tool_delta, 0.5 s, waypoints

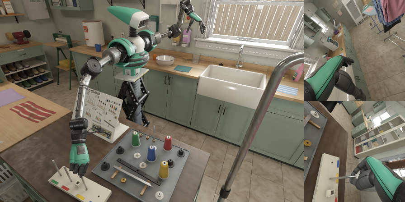R -315 672 447, -27 93 -26, 54 -8 -84, 0, tips 15 37 124, 16 55 126, 6 44 66, -9 40 59, -20 39 54. L 340 226 1381, 0 100 1, -91 0 42, 96, tips 15 12 123, 21 -106 124, 4 -106 125, -13 -107 122, -28 -104 102. Base. Camera 826, 0 53 85, 100 -1 0

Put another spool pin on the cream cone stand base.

R502499506500500500500t500506498i501495498m500500501r500500500l501500500 L500500500 B500500500
